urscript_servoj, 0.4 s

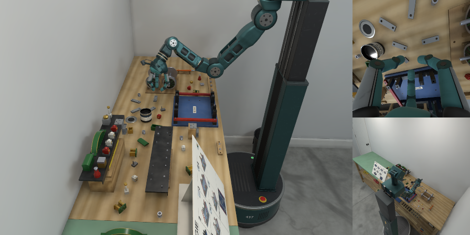R joints 0 31 95 29 -89 148, 591 68 116, 9 8 -99, -74 -67 -12, 34, tips 0 -26 153, 22 13 152, -22 13 152. Torso joints 706. Base. Camera 434 1378 854, 3 -81 -58, -100 -5 1
servoj([-0.0025, 0.5491, 1.6656, 0.5135, -1.5472, 2.5804])
rq_move(196)
set_thumb([0.000, -0.026, 0.153])
set_index([0.022, 0.013, 0.152])
set_middle([-0.022, 0.013, 0.152])
set_torso([0.706])
set_base([0.000, 0.000, 0.0000])

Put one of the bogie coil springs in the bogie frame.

servoj([0.0683, 0.7253, 1.3017, 0.3703, -1.2916, 2.6315])
set_index([0.022, 0.012, 0.152])
set_middle([-0.021, 0.013, 0.152])
set_base([0.000, 0.000, -0.0005])
